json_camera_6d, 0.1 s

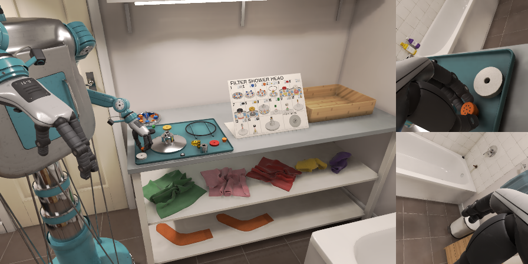R -222 43 434, 3 88 47, 88 20 -43, 96, tips 15 -12 123, 21 106 124, 4 106 125. L -261 74 1240, 2 88 47, -90 -19 40, 14, tips 15 -32 124, 24 -62 125, 7 -61 125. Base. Camera 1465, -3 -88 -47
{"right": {"position": [-0.222, 0.043, 0.434], "rotation": [0.475, -0.426, 0.770, 0.879, 0.203, -0.431], "gripper": 0.096, "thumb": [0.015, -0.012, 0.123], "index": [0.021, 0.106, 0.124], "middle": [0.004, 0.106, 0.125]}, "left": {"position": [-0.261, 0.074, 1.240], "rotation": [-0.441, 0.428, -0.789, -0.897, -0.187, 0.400], "gripper": 0.014, "thumb": [0.015, -0.032, 0.124], "index": [0.024, -0.062, 0.125], "middle": [0.007, -0.061, 0.125]}, "base": [0.000, 0.000, 0.000]}

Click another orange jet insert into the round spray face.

{"right": {"position": [-0.222, 0.043, 0.434], "rotation": [0.475, -0.426, 0.770, 0.879, 0.203, -0.431], "gripper": 0.096, "thumb": [0.015, -0.012, 0.123], "index": [0.021, 0.106, 0.124], "middle": [0.004, 0.106, 0.125]}, "left": {"position": [-0.261, 0.074, 1.240], "rotation": [-0.441, 0.428, -0.789, -0.897, -0.187, 0.400], "gripper": 0.000, "thumb": [0.017, -0.049, 0.118], "index": [0.022, -0.053, 0.122], "middle": [0.006, -0.054, 0.122]}, "base": [0.000, 0.000, 0.000]}
